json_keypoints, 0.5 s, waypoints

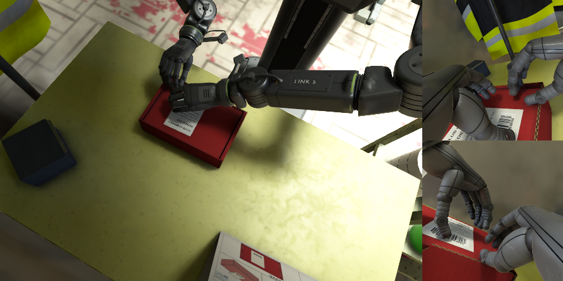R 469 -201 87, 66 25 -71, 75 -14 65, 12, tips 15 30 103, 17 54 105, 3 54 105, -11 54 102, -23 57 92. L 496 -162 97, -2 -47 -88, -65 68 -34, 56, tips 13 -3 104, 18 -72 105, 3 -71 106, -10 -73 102, -23 -74 92. Base. Camera 786 29 730, -33 -11 -94, -51 86 8
{"right": {"points": [389.9, -231.6, 171.5, 457.4, -199.3, 76.3, 481.0, -203.6, 96.8], "thumb": [14.5, 30.0, 103.1], "index": [17.4, 53.9, 105.1], "middle": [3.1, 54.4, 105.1], "ring": [-10.5, 54.4, 101.7], "little": [-23.0, 56.7, 91.7]}, "left": {"points": [499.1, -106.5, 202.9, 471.7, -136.6, 83.8, 521.3, -188.1, 109.7], "thumb": [13.4, -2.9, 103.8], "index": [17.6, -71.6, 105.5], "middle": [3.4, -71.5, 105.5], "ring": [-10.3, -72.6, 102.3], "little": [-23.2, -74.2, 91.6]}, "base": [0.0, 0.0, 0.000]}

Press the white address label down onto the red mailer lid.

{"right": {"points": [376.5, -260.4, 213.3, 435.8, -226.8, 111.1, 475.3, -234.1, 145.1], "thumb": [6.9, 10.7, 105.4], "index": [17.4, 54.0, 105.0], "ring": [-10.5, 54.3, 101.7], "little": [-23.1, 56.7, 91.7]}, "left": {"points": [481.7, -65.9, 258.9, 454.7, -97.4, 140.4, 502.7, -147.3, 165.7], "thumb": [12.9, -6.1, 104.5], "middle": [3.5, -71.6, 105.5], "ring": [-10.3, -72.0, 102.3], "little": [-23.1, -73.8, 91.6]}, "base": [0.0, -0.2, 0.000]}
